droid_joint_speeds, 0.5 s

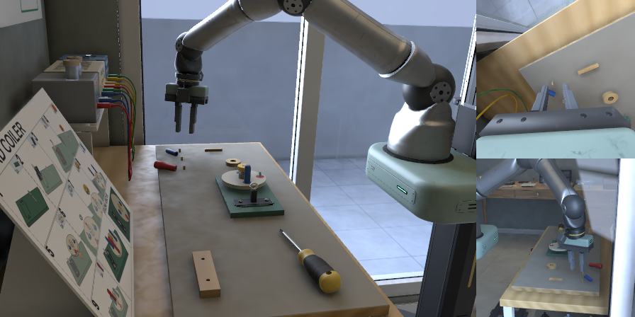R joints 3 54 -46 81 -132 -65 52, 584 -279 83, 7 10 -99, -93 36 -3, 28. Torso joints 456. Base. Camera 705 972 429, -20 -92 -32, -98 20 3

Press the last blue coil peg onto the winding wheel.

[0.18, 0.16, 0.18, -0.41, -0.12, -0.37, -0.43, 0.75, 0.000, 0.000, 0.000, 0.000]
